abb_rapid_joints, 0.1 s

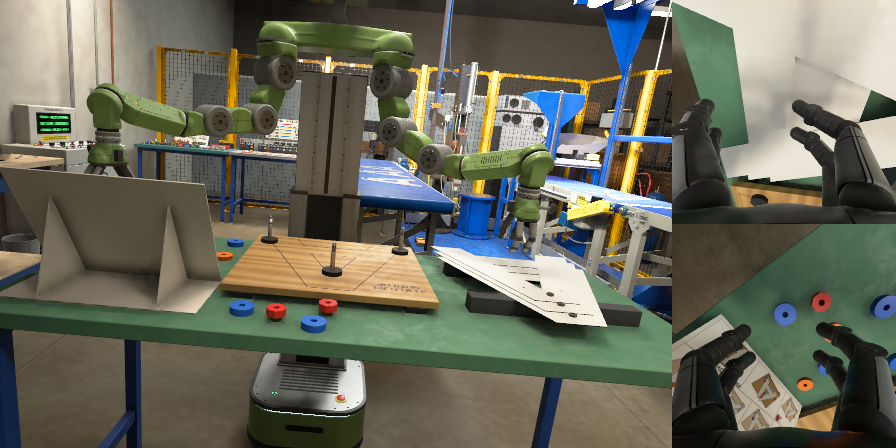R joints 42 22 50 30 135 127 -57, 482 -562 161, 0 0 -100, -86 51 0, 72, tips 18 -44 147, 18 44 147, -18 44 147, -18 -44 147. L joints 49 17 36 50 125 135 -100, 395 580 104, -10 0 -99, 99 0 -10, 83, tips 18 16 146, 18 -83 142, -18 -83 142, -18 16 146. Torso joints 832. Base. Camera 1656 54 402, -98 0 -21, -2 100 8
T_ROB_R: MoveAbsJ [42.4,22.1,50.2,29.5,135.0,127.0,-57.0], vmax, fine, tool0;
T_ROB_R: g_MoveTo 72.3;
T_ROB_R: Set_thumb [18.2,-44.2,147.0];
T_ROB_R: Set_index [18.4,44.1,146.6];
T_ROB_R: Set_middle [-18.4,43.8,146.7];
T_ROB_R: Set_ring [-18.4,-44.0,146.5];
T_ROB_L: MoveAbsJ [48.6,17.1,35.7,49.6,125.1,135.1,-100.1], vmax, fine, tool0;
T_ROB_L: g_MoveTo 83.5;
T_ROB_L: Set_thumb [18.4,16.0,146.4];
T_ROB_L: Set_index [18.4,-83.5,142.1];
T_ROB_L: Set_middle [-18.4,-83.4,142.1];
T_ROB_L: Set_ring [-18.4,16.0,146.3];
Set_torso [831.8];
Set_base [0.0,0.0,0.0];

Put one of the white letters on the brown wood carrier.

T_ROB_R: MoveAbsJ [42.4,22.2,50.2,29.5,135.0,127.0,-57.0], vmax, fine, tool0;
T_ROB_R: g_MoveTo 72.1;
T_ROB_R: Set_thumb [18.2,-44.1,147.0];
T_ROB_R: Set_middle [-18.4,44.1,146.7];
T_ROB_R: Set_ring [-18.4,-43.8,146.5];
T_ROB_L: MoveAbsJ [48.6,17.4,35.0,49.6,125.6,134.4,-99.6], vmax, fine, tool0;
T_ROB_L: g_MoveTo 83.6;
T_ROB_L: Set_thumb [18.4,16.7,146.5];
T_ROB_L: Set_index [18.4,-83.1,142.5];
T_ROB_L: Set_middle [-18.4,-83.1,142.5];
T_ROB_L: Set_ring [-18.4,16.8,146.6];
Set_base [0.2,0.1,0.0];
